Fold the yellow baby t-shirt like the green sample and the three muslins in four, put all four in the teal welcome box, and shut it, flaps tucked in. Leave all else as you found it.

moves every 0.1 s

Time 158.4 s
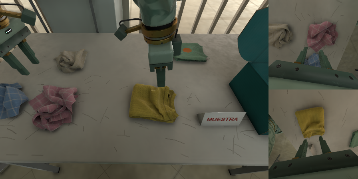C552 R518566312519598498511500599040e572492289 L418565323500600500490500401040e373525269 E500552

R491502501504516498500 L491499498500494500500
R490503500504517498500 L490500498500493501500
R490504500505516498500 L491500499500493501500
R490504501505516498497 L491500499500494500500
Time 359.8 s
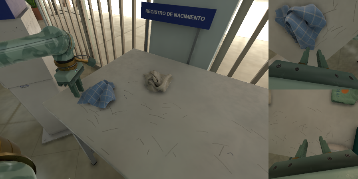C542 R584560268508595532596500474040e618511190 L441591346501600499488500401026e382540304 E535542

R501500501502496499500 L492504502
hold
hold
hold
L500502500
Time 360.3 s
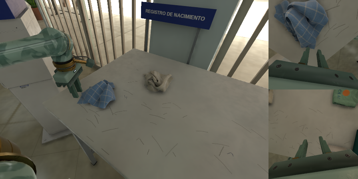C542 R584560268508594533597500477040e618511189 L438592346500600500489500401026e381540303 E535542

L499506500
L499510501
L498513502
L498514502
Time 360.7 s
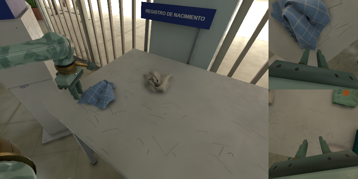C542 R584560268508594533597500477040e618511189 L438597347500600500489500401026e381540303 E535542

L499513501
L499513501501500500500
L498513502
L498510501
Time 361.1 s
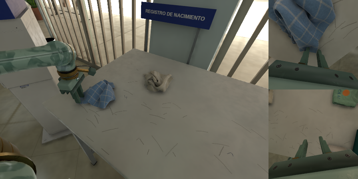C542 R584560268508594533597500477040e618511189 L437603348500600500489500401026e381540303 E535542

L499506501
L500503500
hold
L499500499500500500497
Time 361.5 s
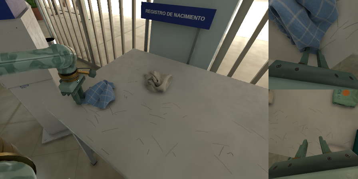C542 R584560268508594533597500477040e618511189 L437605348500600500489500401026e381541303 E535542

hold
L500499500
hold
hold
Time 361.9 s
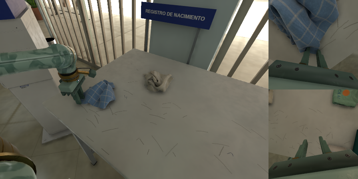C542 R584560268508594533597500477040e618511189 L437605348500600500489500401023e381541303 E535542

hold
L500500499500500500503
L500502499
L500503500
L499503500500500500497
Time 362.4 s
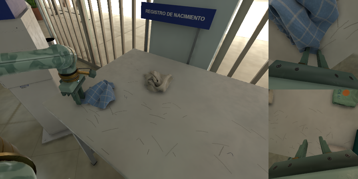C542 R584560269508594533597500477040e618511189 L437605348500600500489500401026e381541304 E535542

hold
hold
L500503500500500500495
hold
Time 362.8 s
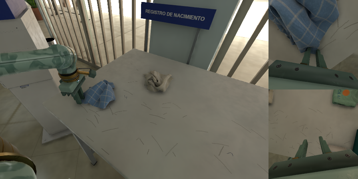C542 R584560269508594533597500477040e618511189 L437605348500600501489501401019e381541304 E535542

hold
hold
L499502500500499500494
hold
L500502500500500500500
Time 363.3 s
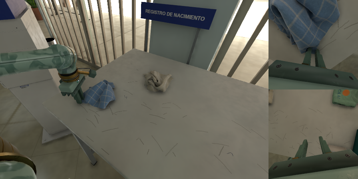C542 R584560268508594533597500477040e618511189 L437605348500600501489501401014e381541303 E535542

hold
L500503500500500500495
hold
L499502499
hold
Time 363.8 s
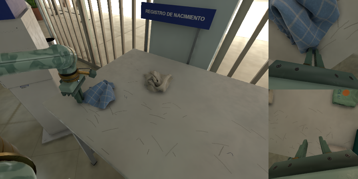C542 R584560269508594533597500477040e618511189 L437605348500600501489501401009e381541303 E535542

L500503500500500500497
hold
L499502500500500500505
hold
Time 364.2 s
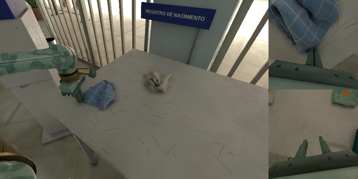C542 R584560269508594533597500477040e618511189 L437605348500600501489501401004e381541303 E535542

L500502500500500500495
hold
hold
L499503500
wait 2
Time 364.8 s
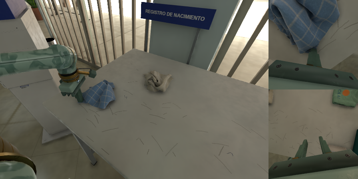C542 R584560268508594533597500477040e618511189 L437605348500600501489501401000e381540303 E535542

L499502500
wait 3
L500503500
hold
hold
L499502499
hold
L498502498
L497501496
L497501495
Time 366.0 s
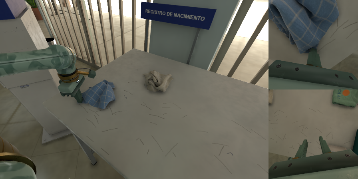C542 R584560268508594533597500477040e618511189 L437605348500600501489501401000e381540302 E535542

L497501494
L496501493
L496501493
L495501492
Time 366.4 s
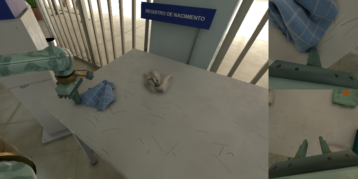C542 R584560268508594533597500477040e618511189 L435605345500600501489501401000e379540300 E535542

L495501492
L495501492
L496501491
L496502492
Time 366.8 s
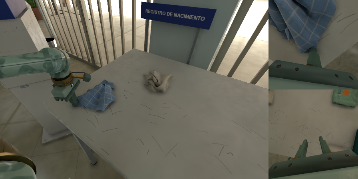C542 R584560268508594533597500477040e618511189 L433605342500600501489501401000e377540297 E535542

L496501493
L496501493499500500500
L497502494
L497502496
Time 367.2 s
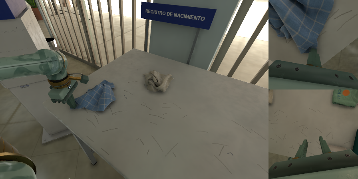C542 R584560268508594533597500477040e618511189 L432605339500600501489501401000e376540294 E535542

L498501497
hold
hold
hold
hold
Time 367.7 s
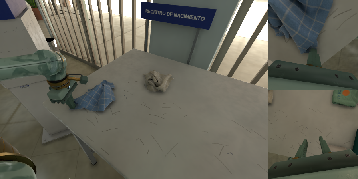C542 R584560268508594533597500477040e618511189 L431605339500600500489500401000e376540294 E535542

L500501499502500500500
L500501499504500499510
L500501501503500499509
L500501503502500500515
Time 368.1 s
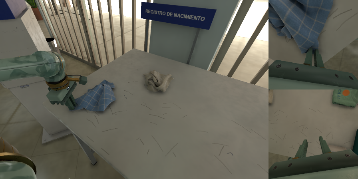C542 R584560269508594533597500477040e618511189 L432605339500600504489504401009e375540292 E535542

L500501504
L500501504501500500509
L500501505
L500501506500500500509
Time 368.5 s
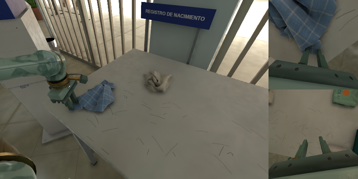C542 R584560268508594533597500477040e618511189 L432605341500600506489506401034e376540293 E535542

L501501506
L501501505500500500507
L500501505
L500501504500500500504
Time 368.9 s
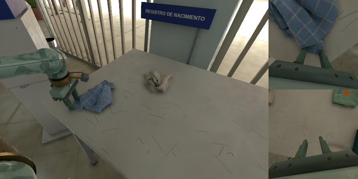C542 R584560268508594533597500477040e618511189 L432605343500600505489505401046e376540295 E535542

L500501504499500500500
L500502503498500500500
L500502502498500500500
L500502501498500500500
